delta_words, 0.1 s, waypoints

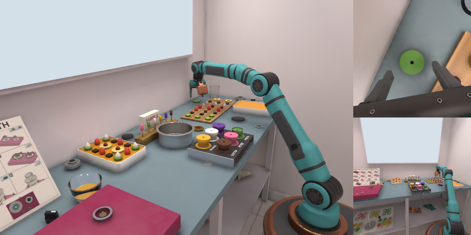R 141 469 1810, -4 97 24, 99 0 14, 80. Base. Camera 524, -1 33 94, 100 2 0

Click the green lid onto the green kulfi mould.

R down 2 away 3 tipaway 0 B500500500
